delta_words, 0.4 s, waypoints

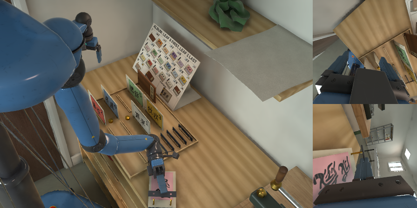R 41 1263 737, 23 20 -95, -1 -98 -21, 1. L -330 1110 1406, 0 100 0, 98 0 -21, 94. Base. Camera 2136, 1 72 70, 100 -1 0

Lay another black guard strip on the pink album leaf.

R right 1 near 15 tipaway 0 close 1 L right 0 B500500500
